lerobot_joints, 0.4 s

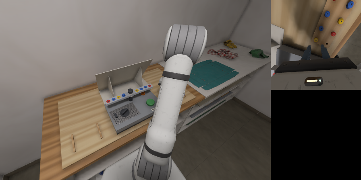R joints 47 24 111 0 44 14, 392 -358 82, 1 0 -100, -88 -48 -1, 34. Torso joints 504. Base. Camera -4 110 660, 64 -35 -69, -48 -88 0
{"j1.pos": 47.2, "j2.pos": 24.4, "j3.pos": 111.0, "j4.pos": 0.4, "j5.pos": 44.4, "j6.pos": 13.9, "grip.pos": 31, "t1.pos": 504.2, "forward.pos": 0.0, "left.pos": 0.0, "turn_left.pos": 0.0}

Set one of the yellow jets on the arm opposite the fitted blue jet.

{"j1.pos": 47.8, "j2.pos": 26.6, "j3.pos": 109.3, "j4.pos": 0.4, "j5.pos": 43.4, "j6.pos": 11.2, "grip.pos": 31, "t1.pos": 504.2, "forward.pos": 0.0, "left.pos": 0.0, "turn_left.pos": 0.0}
